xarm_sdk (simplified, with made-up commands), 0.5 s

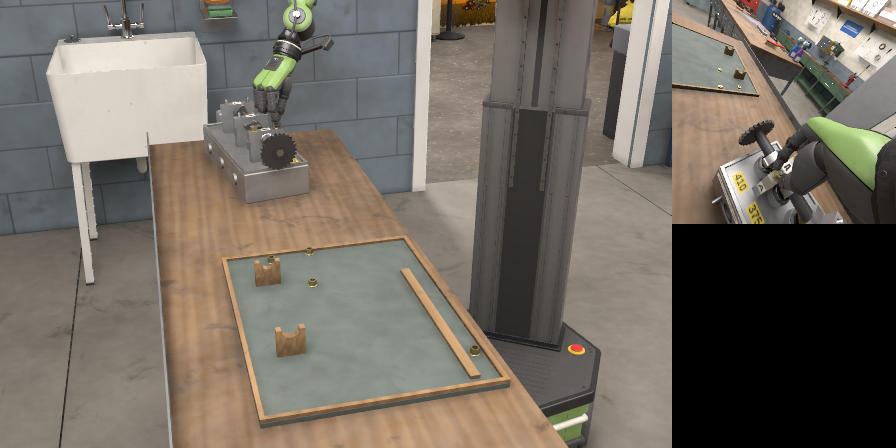R 418 -497 1019, 2 0 -100, 96 -27 2, 0, tips 7 38 124, 24 54 125, 7 45 69, -11 42 62. Base. Camera 1938 240 1562, -84 -33 -43, -36 93 -1
arm.set_servo_cartesian([418.1, -496.5, 1019.3, 179.0, -0.1, 74.3])
arm.set_gripper_position(0)
arm.move_thumb(7.1, 38.3, 123.7)
arm.move_index(24.0, 53.7, 125.1)
arm.move_middle(6.9, 45.1, 69.1)
arm.move_ring(-10.7, 41.8, 61.7)
base.move(0.0, 0.0, 0.0)

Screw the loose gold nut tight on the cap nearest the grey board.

arm.set_servo_cartesian([418.2, -496.8, 1019.2, 179.0, -0.1, 74.3])
arm.move_thumb(17.9, 43.1, 120.9)
arm.move_index(17.9, 49.1, 122.6)
arm.move_middle(6.8, 44.3, 68.4)
base.move(-0.1, 0.0, 0.0)
